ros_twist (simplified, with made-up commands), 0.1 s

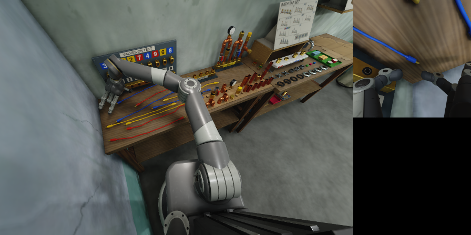R 647 492 53, 10 36 -93, -92 38 5, 41, tips 0 -34 158, 30 125 157, 0 31 160, -30 125 157. Base. Camera 11 149 692, 56 -6 -83, -11 -99 0

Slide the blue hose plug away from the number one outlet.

twist: {linear: {x: -0.010, y: -0.007, z: -0.102}, angular: {x: 0.00, y: 0.00, z: 0.00}}
gripper: {position: 0.042}
thumb: {thumb_x: 0.000, thumb_y: 0.000, thumb_z: 0.000}
index: {index_x: 0.000, index_y: 0.000, index_z: 0.000}
middle: {middle_x: 0.000, middle_y: 0.000, middle_z: 0.000}
ring: {ring_x: 0.000, ring_y: 0.000, ring_z: 0.000}
cmd_vel: {linear: {x: 0.000, y: 0.000}, angular: {z: 0.00}}
